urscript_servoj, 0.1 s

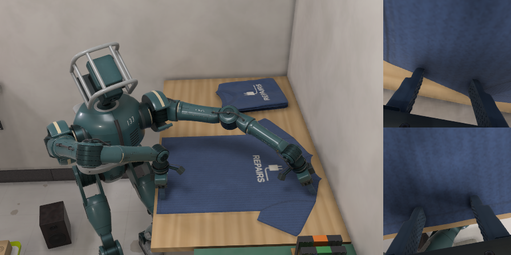R joints 115 -8 -112 103 -68 61 38, 297 99 815, -1 0 -100, 88 -48 -1, 61. L joints 95 47 -121 32 -87 60 -128, 598 639 817, 23 42 -88, -88 48 0, 61. Torso joints 263. Base. Camera 1467 -380 2079, -71 38 -60, 49 87 -3
servoj([2.0073, -0.1396, -1.9564, 1.7937, -1.1862, 1.0674, 0.6700]) # right
rq_move(114) # right
servoj([1.6643, 0.8149, -2.1184, 0.5599, -1.5144, 1.0389, -2.2409]) # left
rq_move(115) # left
set_torso([0.263])
set_base([0.000, 0.000, 0.0000])

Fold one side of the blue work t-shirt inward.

servoj([1.9954, -0.1451, -1.9670, 1.7871, -1.1918, 1.0607, 0.6675]) # right
servoj([1.6454, 0.8004, -2.1163, 0.5327, -1.5100, 1.0318, -2.2486]) # left
set_base([0.000, 0.000, -0.0002])
